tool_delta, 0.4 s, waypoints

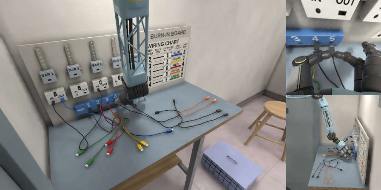R -105 446 693, -24 65 72, 91 -10 40, 8, tips 0 -19 159, 30 95 176, 0 13 161, -30 94 176. Camera 505, -2 51 86, 100 3 0

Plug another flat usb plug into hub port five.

R506500507500500500492t500512493i500501500m500482490r500500500
